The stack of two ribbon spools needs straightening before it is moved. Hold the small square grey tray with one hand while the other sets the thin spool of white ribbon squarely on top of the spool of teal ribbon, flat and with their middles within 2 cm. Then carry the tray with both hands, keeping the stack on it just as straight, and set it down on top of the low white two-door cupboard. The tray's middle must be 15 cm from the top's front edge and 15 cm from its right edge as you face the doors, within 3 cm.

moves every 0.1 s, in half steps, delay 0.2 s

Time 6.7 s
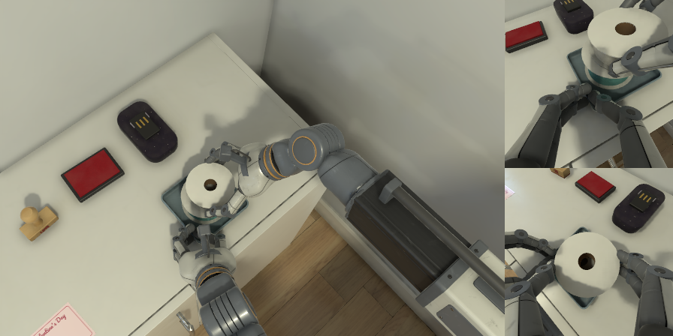C567 R499711324439579503505500600081t500447646i512545647m488546647e552660303 L490723303476571566597512522000t500507645i512497645m488494647e516672242

Lt500498500i500501501m500504499
hold
Li500501500
Lt500496498i500502499
Lm500505498
Lt500495498i500503499m500506498
Lt500494497i500503498
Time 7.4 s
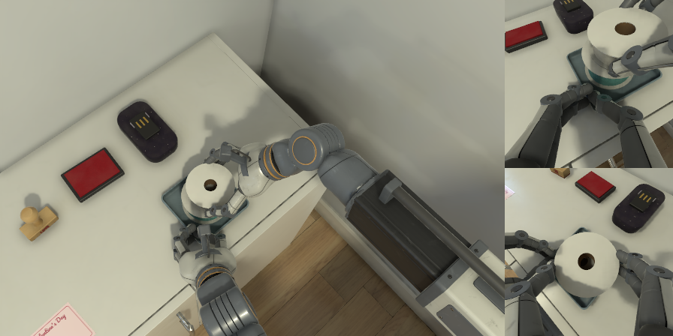C567 R499711324439579503505500600081t500448646i512545647m488546647e552660303 L490723303476571566597512522000t500507645i512498646m488494647e516672242

R501496499 Lm500507497
R501488499 Li500503498
R499480499
R494476494 Lm500507497
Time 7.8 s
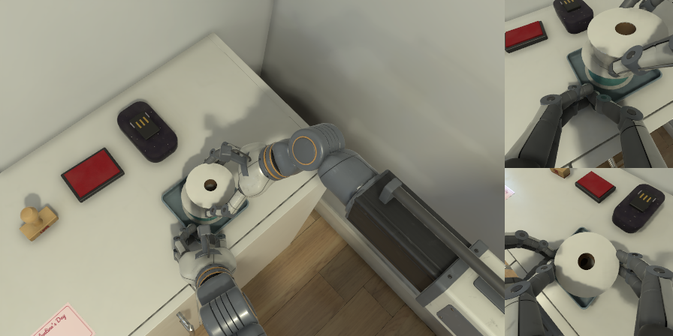C567 R499711324439579503505500600081t500448646i512545647m488546647e552659303 L490723303476571566597512522000t500507645i512498645m488494647e516672242

R490476490
R489480488
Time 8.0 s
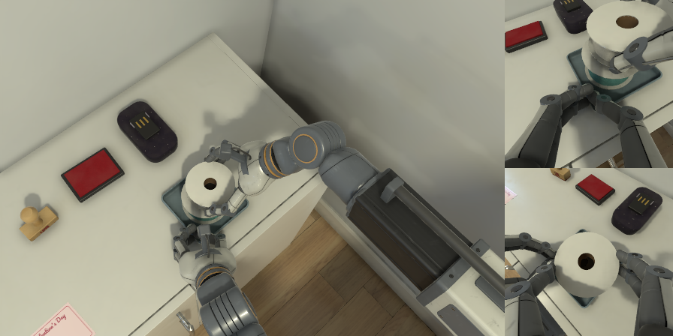C567 R499709324439579503505500600081t500448646i512545647m488546647e552658303 L490723303476571566597512522000t500507645i512498645m488494647e516672242

R490486490
hold
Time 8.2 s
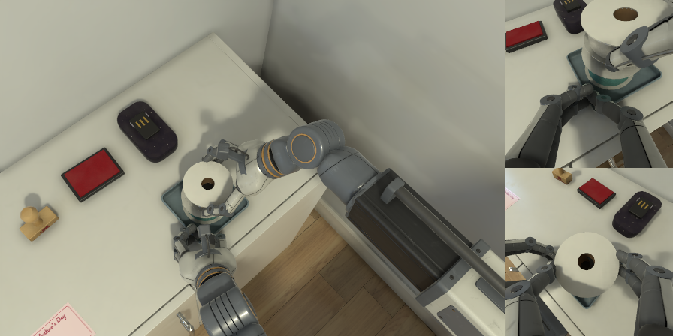C567 R497706323439579503505500600081t500448646i512545647m488546647e551656302 L490723303476571566597512522000t500507645i512498645m488494647e516672242

R499496496
hold
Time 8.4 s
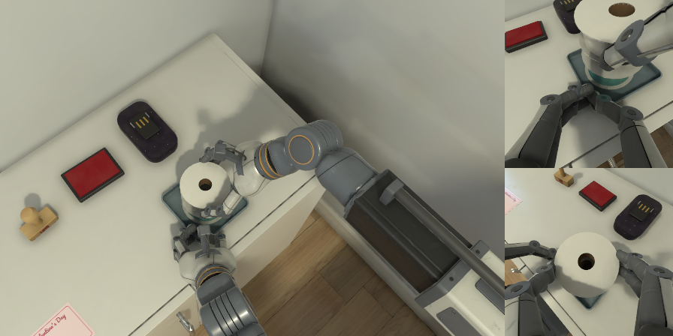C567 R496706322439579503505500600081t500448646i512545647m488546647e550655301 L490723303476571566597512522000t500507645i512498645m488494647e516672242

hold
R501506499
R503516497
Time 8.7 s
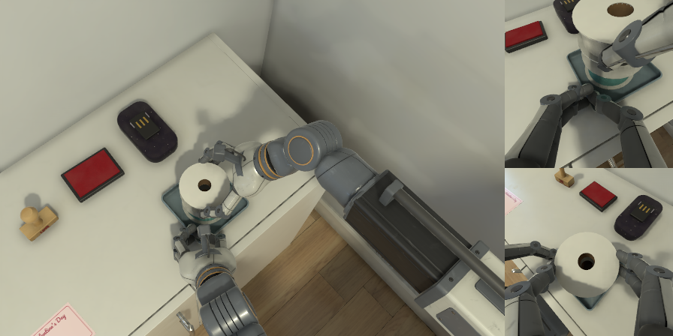C567 R496706322439579503505500600081t500448646i512545647m488546647e550655301 L490723303476571566597512522000t500507645i512498645m488494647e516672242

R503520497
R503518497
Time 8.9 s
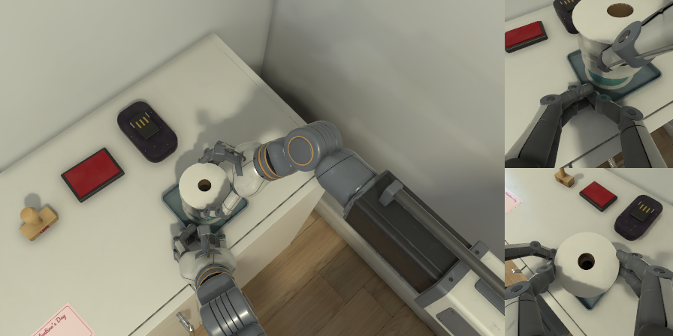C567 R496707322439579503505500600081t500448646i512545647m488546647e550657301 L490723303476571566597512522000t500507645i512498645m488494647e516672242

R501514499
R501510499t500507500i500495499m500494499
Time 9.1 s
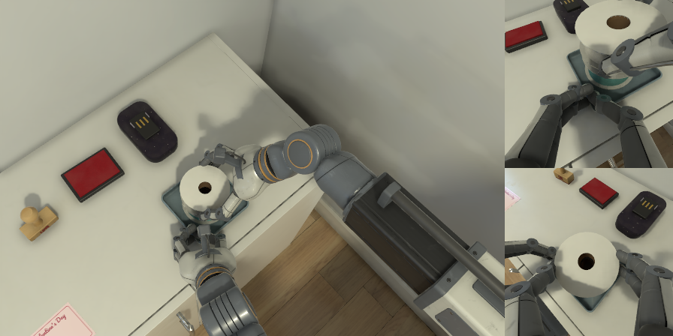C567 R497709322438579503505500600081t500448646i512545647m488546647e550659301 L490723303476571566597512522000t500507645i512498645m488494647e516672242

Rt500502500i500498500m500498500
Rt500499500i500501500m500501500
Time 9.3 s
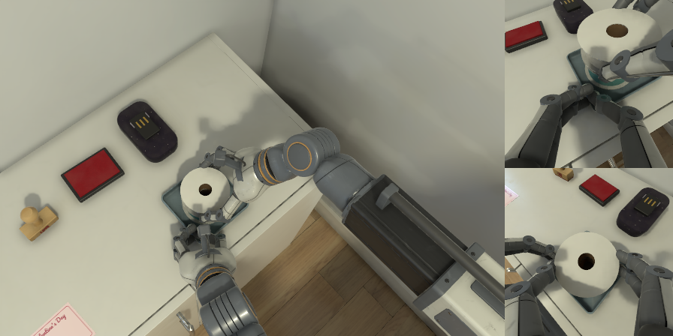C567 R497711322439579503505500600081t500448646i512545647m488546647e550660301 L490723303476571566597512522000t500507645i512498645m488494647e516672242

Rt500498500i500502500m500503500 Lt500495498i500502499
Rt500497500i500504500m500504500 Li500503499
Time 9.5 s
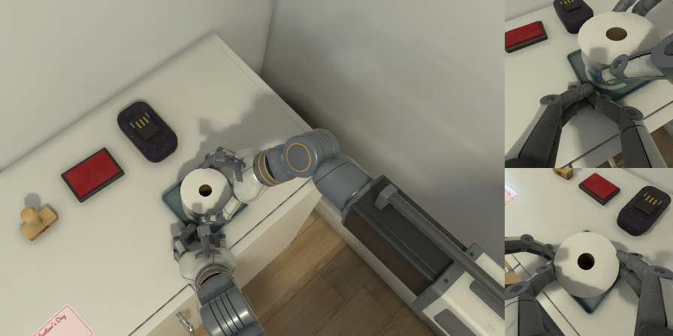C567 R497711322438579503505500600082t500446645i512545647m488546647e550660301 L490723303476571566597512522000t500507645i512498645m488494647e516672242

Rt500496500i500505500m500505500 Lt500494498m500508497
Rt500492500i500512500m500510500
Rt500495500m500509500
Rt500498500
